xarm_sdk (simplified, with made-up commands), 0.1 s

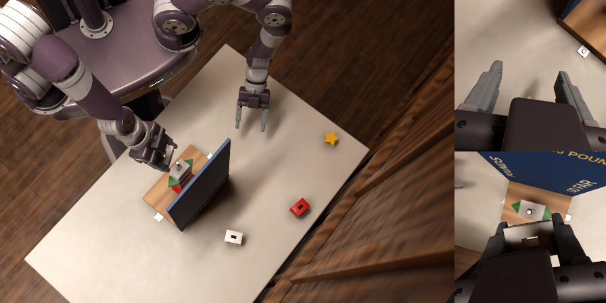R 346 7 334, 28 31 -91, 73 -68 -1, 56. L 298 298 89, 58 -41 -71, -57 -82 0, 71. Base. Camera 714 -28 1487, -25 15 -96, 47 88 1
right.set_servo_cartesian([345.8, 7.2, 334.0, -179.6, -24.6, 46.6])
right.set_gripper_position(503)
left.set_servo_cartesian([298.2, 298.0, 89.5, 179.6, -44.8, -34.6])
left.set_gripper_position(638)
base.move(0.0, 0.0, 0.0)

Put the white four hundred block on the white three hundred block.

right.set_servo_cartesian([354.3, 13.7, 337.6, -179.7, -25.6, 37.1])
right.set_gripper_position(444)
left.set_servo_cartesian([298.4, 297.8, 89.4, 179.6, -44.8, -34.6])
base.move(0.1, -0.1, 0.0)
